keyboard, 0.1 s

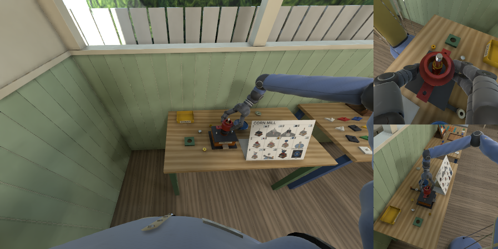R 295 663 605, -59 74 -31, -46 0 89, 67, tips 0 -44 176, 15 45 178, -15 46 178. Base. Camera 1614, 0 74 67, 100 1 0

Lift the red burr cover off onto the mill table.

> r21 x15
